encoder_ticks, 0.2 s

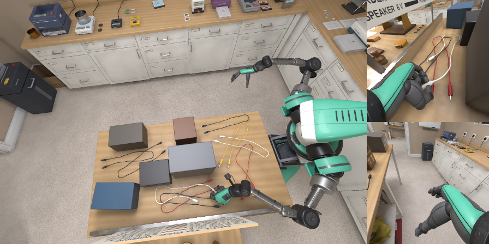R joints 94 132 -57 127 109 -54 45, 407 -457 106, 28 39 -88, 82 -57 1, 96, tips 15 -12 123, 21 106 124, 4 106 125, -13 107 122, -28 104 102. L joints 103 48 -72 85 55 -72 86, 737 242 23, 26 -36 -90, -77 -64 2, 1, tips 18 -35 106, 19 -57 108, 6 -45 63, -10 -43 56, -22 -42 51. Torso joints 101. Base. Camera 869 271 1110, -1 -43 -90, -99 12 -5
3114,3550,1402,3490,3290,1431,2560,96,15,-12,123,21,106,124,4,106,125,-13,107,122,-28,104,102,3223,2594,1232,3019,2669,1228,3028,1,18,-35,106,19,-57,108,6,-45,63,-10,-43,56,-22,-42,51,101,0,0,2048

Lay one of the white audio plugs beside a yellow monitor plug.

3113,3550,1402,3491,3289,1432,2560,96,15,-12,123,21,106,124,4,106,125,-13,107,122,-28,104,102,3221,2600,1233,3027,2672,1228,3025,0,21,-52,96,22,-42,98,6,-45,63,-10,-43,55,-22,-41,51,101,0,0,2048
